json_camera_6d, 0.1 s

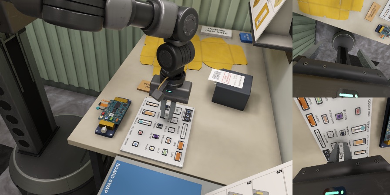R 65 49 704, -4 75 65, -96 -22 19, 14. L -96 -411 814, -4 76 65, -21 63 -75, 110. Base. Camera 530, 4 -76 -65
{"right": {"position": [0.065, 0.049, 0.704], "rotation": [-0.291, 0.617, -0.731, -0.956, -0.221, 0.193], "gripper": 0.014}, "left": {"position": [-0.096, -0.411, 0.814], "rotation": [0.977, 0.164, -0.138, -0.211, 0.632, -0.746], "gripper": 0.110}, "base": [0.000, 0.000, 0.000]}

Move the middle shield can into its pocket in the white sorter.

{"right": {"position": [0.087, 0.054, 0.706], "rotation": [-0.291, 0.616, -0.732, -0.956, -0.215, 0.198], "gripper": 0.009}, "left": {"position": [-0.096, -0.411, 0.814], "rotation": [0.977, 0.164, -0.138, -0.211, 0.631, -0.746], "gripper": 0.110}, "base": [0.000, 0.000, 0.001]}
